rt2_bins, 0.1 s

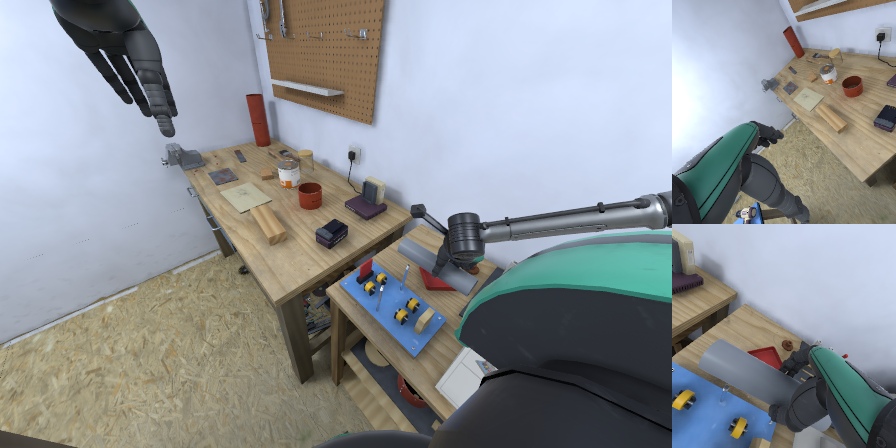R 272 -472 179, 12 4 -99, 17 -99 -1, 43, tips 14 18 124, 23 76 125, 7 77 125, -11 43 56, -22 42 51. L 497 -7 544, 0 0 -100, -100 0 0, 96, tips 15 12 123, 21 -106 124, 4 -106 125, -13 -107 122, -28 -104 102. Base. Head -30 38. Camera 79 -43 625, 68 -39 -62, -50 -87 0

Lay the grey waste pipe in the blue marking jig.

0 136 144 125 127 128 128 179 128 128 128 128 128 128 128 128 128 128 128 128 128 128 128 128 128 128 128 128 128 0 128 128 128 128 128 128 128 128 128 128 128 128 128 128 128 128 128 128 128 128
